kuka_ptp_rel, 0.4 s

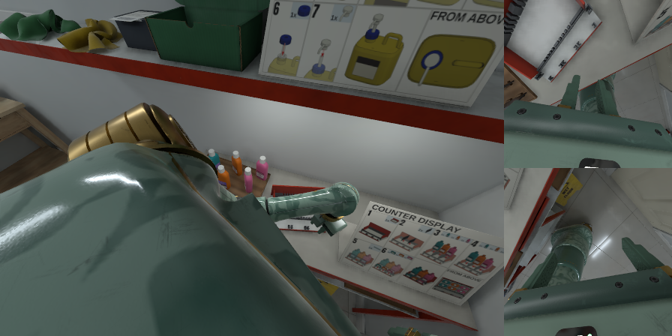R joints 17 43 -44 110 78 -110 81, 326 -249 187, 0 0 -100, 0 -100 0, 110. L joints 14 4 -29 95 59 -133 72, 371 113 183, 0 0 -100, -11 -99 0, 28. Torso joints 619. Base. Head 57 51. Camera 54 63 791, 34 52 -78, 84 -55 0

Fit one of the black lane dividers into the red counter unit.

L: PTP_REL {A1 -9.42, A2 13.99, A3 1.87, A4 10.72, A5 4.01, A6 6.98, A7 -16.59}
